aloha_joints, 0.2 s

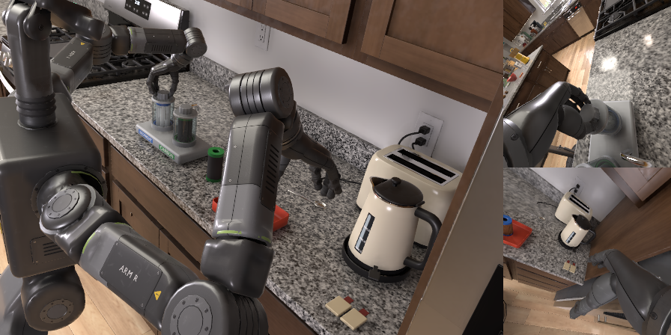R joints 121 77 -69 118 -85 104 -139, 341 -345 1271, 0 0 -100, 100 0 0, 96, tips 15 -12 123, 21 106 124, 4 106 125, -13 107 122, -28 104 102. L joints 114 52 -119 62 81 -114 133, 463 544 1085, -1 0 -100, 67 -74 0, 32, tips 16 -25 124, 21 -72 125, 3 -72 125, -13 -66 121, -28 -68 109. Torso joints 335. Base. Camera -100 -848 1702, 49 71 -51, 85 -51 11
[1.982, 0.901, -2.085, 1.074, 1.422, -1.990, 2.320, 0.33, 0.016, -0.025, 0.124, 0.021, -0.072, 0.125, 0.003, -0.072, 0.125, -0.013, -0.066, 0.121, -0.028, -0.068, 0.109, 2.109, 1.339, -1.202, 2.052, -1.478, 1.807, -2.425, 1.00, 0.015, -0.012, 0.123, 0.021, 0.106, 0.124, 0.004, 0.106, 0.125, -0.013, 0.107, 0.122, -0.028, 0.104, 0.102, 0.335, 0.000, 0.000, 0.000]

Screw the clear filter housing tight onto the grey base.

[2.064, 1.010, -2.119, 1.315, 1.297, -1.866, 2.100, 0.18, 0.019, -0.064, 0.107, 0.020, -0.046, 0.117, 0.005, -0.056, 0.120, -0.013, -0.064, 0.121, -0.028, -0.066, 0.109, 2.108, 1.340, -1.203, 2.055, -1.479, 1.807, -2.424, 1.00, 0.015, -0.012, 0.123, 0.021, 0.106, 0.124, 0.004, 0.106, 0.125, -0.013, 0.107, 0.122, -0.028, 0.104, 0.102, 0.336, 0.000, 0.000, 0.001]
